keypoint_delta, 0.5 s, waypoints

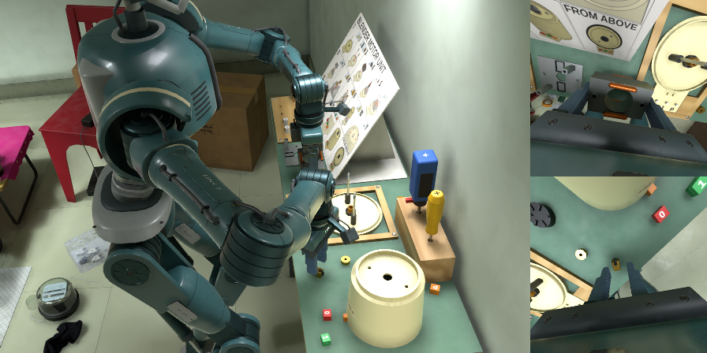R 44 890 803, 0 100 -1, -54 0 -84, 30. L 51 861 1104, 0 100 0, 7 0 -100, 88. Base. Camera 1734, -4 63 77, 100 7 0

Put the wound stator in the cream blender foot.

R500500500 L563427435500500509502500489 B500500500
